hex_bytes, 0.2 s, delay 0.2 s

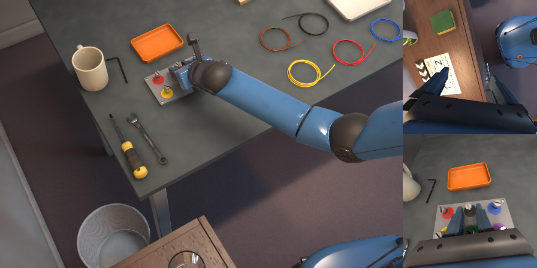R -40 954 719, -42 67 61, 83 0 56, 29. L 259 839 -37, -22 97 4, 97 22 9, 94. Camera 989, 2 88 48, 100 -2 0

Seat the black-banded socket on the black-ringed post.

8128007C2800800800B0D7FF800800800800800000
